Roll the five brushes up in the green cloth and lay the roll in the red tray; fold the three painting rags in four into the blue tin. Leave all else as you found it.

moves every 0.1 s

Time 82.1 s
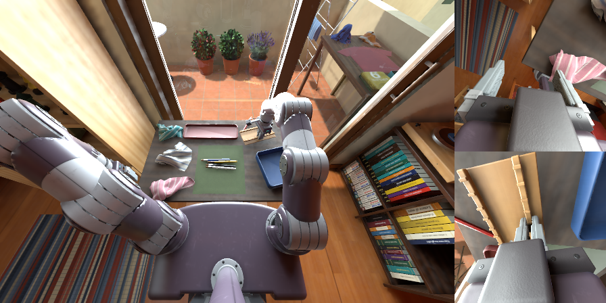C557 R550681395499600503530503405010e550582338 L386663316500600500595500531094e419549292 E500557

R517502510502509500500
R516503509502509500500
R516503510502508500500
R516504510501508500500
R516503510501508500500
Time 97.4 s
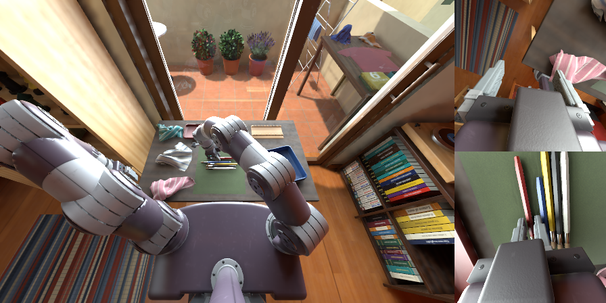C557 R488691364528596502501502400018e503588324 L387663316500600500595500531094e420549292 E500557

R501490499
R501487499
R500486500
R501487500
R501488499
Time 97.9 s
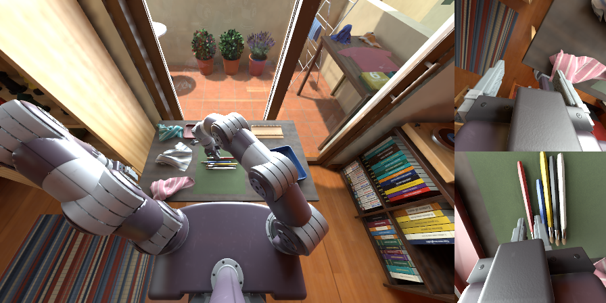C557 R488685364528596502501502400018e504583323 L387663316500600500595500531094e420549292 E500557

R501493499
R501497499
hold
R501499499
R501499499500498500518 L502499500500501500460
R503498501499492501500 L508499504500504500460
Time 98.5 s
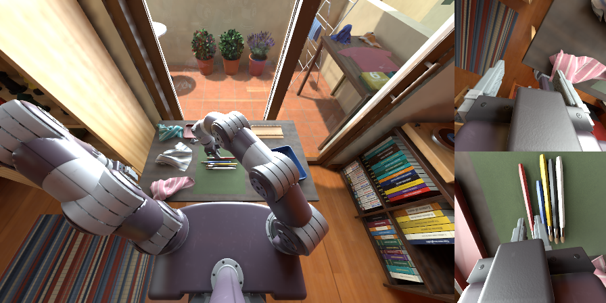C557 R488683364528596502502502400026e505582322 L387663316500600499595500530083e420549292 E500557

R505497503499486502500 L515499510500508500460
R506496505498483502500 L519500513500510500482
R506496504498482502500 L519500513500511500500
R506495504498482502500 L518500513501511500500
R506496504498483501500 L518499513501511500500
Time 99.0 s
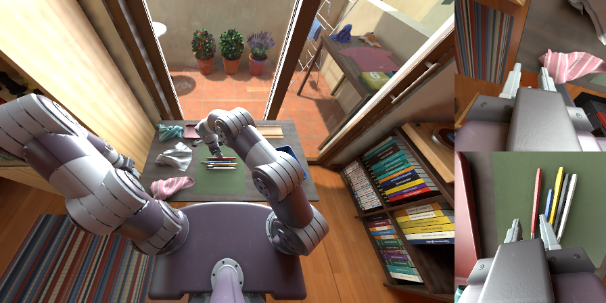C557 R491682366523597507531499405036e507579322 L395664322500600499599500513036e424549295 E500557

R506496504498483501500 L518500512500510500500
R506496504499482502500 L519500513500511500500
R506496503499482502500 L519500513501511500500
R506496504498483502500 L519499513501510500500
R506496504498483502500 L518499512500510499500
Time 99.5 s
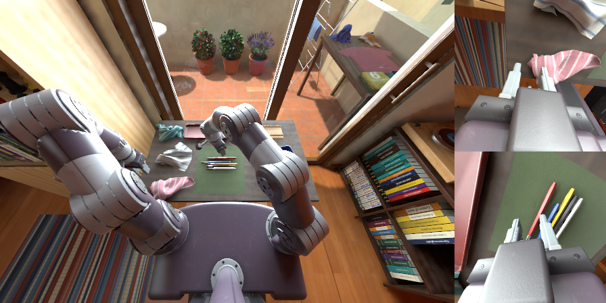C557 R493680369518598510559498420036e511575322 L404664330499600500600501494036e429549299 E500557

R506496504498482502500 L518500513500511499500
R505496503498482502500 L519500513501511500500
R506496504498483501500 L519500513501511500500
R506496504498483501500 L519500513500510500500
R506496503498482502500 L518500513500510500500
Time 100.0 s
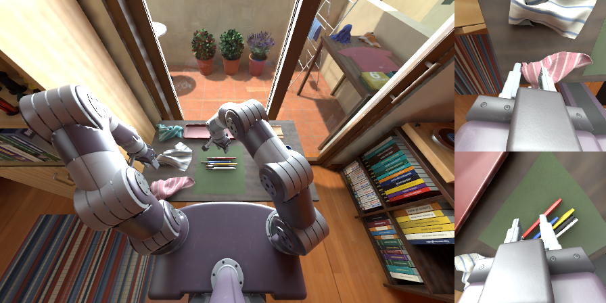C557 R496679371512599511582497443036e514573323 L413665337500600499597500475036e433549303 E500557

R506496503499482502500 L518499513501511500500
R505495503499483502500 L518499513501511499500
R505496503498483502500 L518500512500510499500
R506496504498482502500 L518500512500510500500
R506496503498482502500 L519500513501511500500
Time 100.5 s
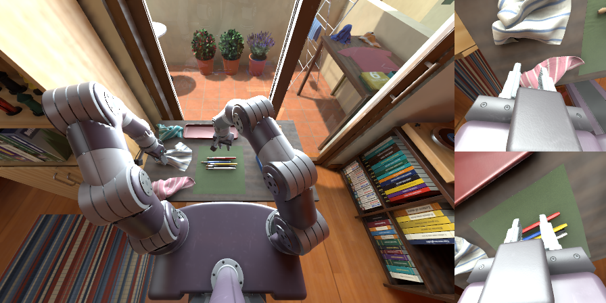C557 R498677373505599511596498472036e519571324 L422665344500600499590500457036e438550307 E500557

R506496503498482501500 L519500513501511500500
R506496503498482501500 L519500513500510500500
R505497503498482501500 L518501513500510500500
R505499503499483501500 L518502512500511499500
R504500503499483500500 L518503512501511499500
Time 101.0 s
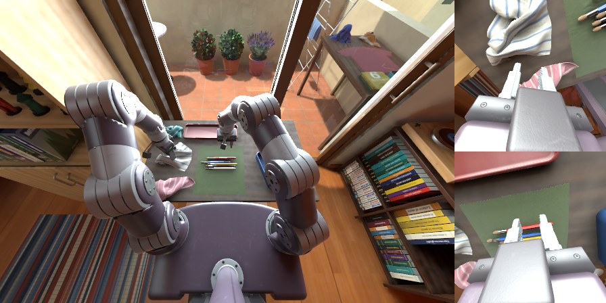C557 R501676375500600509600500504036e522570326 L431666351500600499580500440036e442552311 E500557

R504501502499482500500 L518504512501511500500
R504501502499482500500 L517506512500510500500
R504502502500482499500 L517506512500510500500
R504501502500482499500 L518505513501511500500
R504501502499482499500 L518505512501511500500
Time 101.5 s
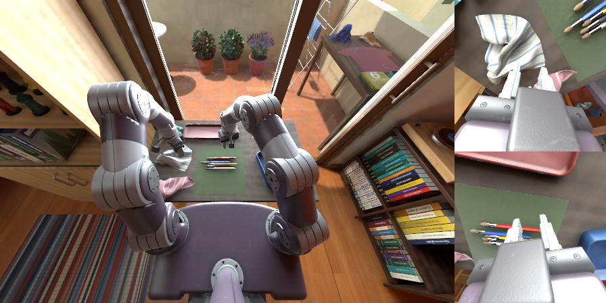C557 R502677377499600507593499537036e523571327 L440669358500600500567500426036e447556317 E500557

R504501502499483500500 L518505512500511500500
R504502502499483500500 L517505512500511500500
R504502502499482499500 L517506512500510499500
R503502503500482499500 L517506512501510499500
R503501503500482499500 L518505512501511500500
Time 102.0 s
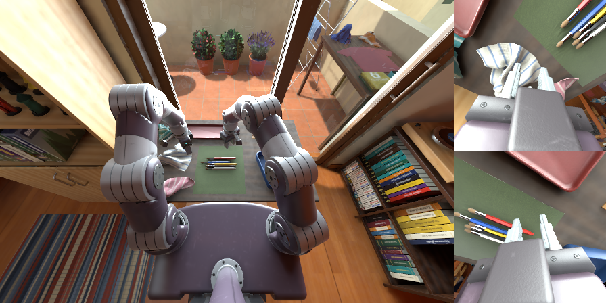C557 R504678379498600505576499565036e524573329 L449673365500600500551500414036e452560322 E500557

R504501502499483500500 L518505512501511500500
R504502502499483500500 L518505512500510500500
R504502502500482499500 L517506512500510500500
R504501502500482499500 L517506512500511500500
R504501502499482499500 L517505512501511500500
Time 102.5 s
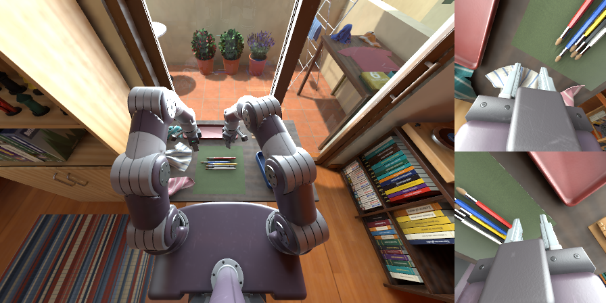C557 R506679380498600503552499586036e525575330 L458676372500600499533499406036e457565327 E500557

R503501502499483499500 L517505512501511500500
R503502502499483500500 L517505512501511499500
R504501503500482500500 L517506512500510499500
R504502502500482499500 L518506512500510500500
R504502502499483499500 L517505512500510500500
